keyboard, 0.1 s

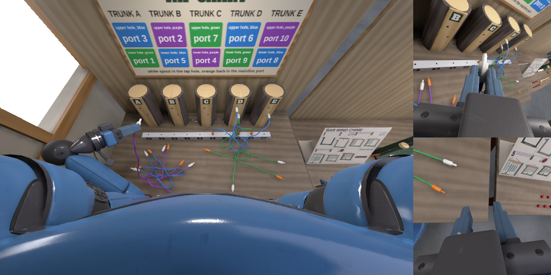R 550 642 117, 22 84 50, 91 -36 20, 36. L -286 473 298, 61 44 66, 78 -48 -40, 15. Base. Head 0 62. Camera 1738, 0 88 47, 100 0 0

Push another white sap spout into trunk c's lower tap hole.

L> d1 r23 s3 i3 e4 l1 x14
